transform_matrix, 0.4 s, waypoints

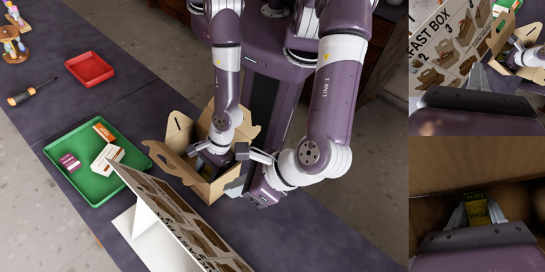R 423 148 818, 33 -3 -94, -7 -100 1, 47. L 517 307 1050, 22 -55 -81, -92 -40 1, 0. Base. Camera 815 494 1624, -48 -43 -76, -68 73 2
right matrix: 0.942 -0.069 0.329 0.423 -0.062 -0.998 -0.031 0.148 0.331 0.009 -0.944 0.818; gripper: 0.047
left matrix: 0.325 -0.919 0.225 0.517 -0.739 -0.395 -0.545 0.307 0.590 0.012 -0.808 1.050; gripper: 0.000
base: 0.000 0.000 0.000

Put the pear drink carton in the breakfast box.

right matrix: 0.942 -0.069 0.329 0.424 -0.065 -0.998 -0.023 0.148 0.330 0.000 -0.944 0.812; gripper: 0.064
left matrix: 0.325 -0.919 0.224 0.517 -0.739 -0.395 -0.546 0.307 0.590 0.012 -0.807 1.050
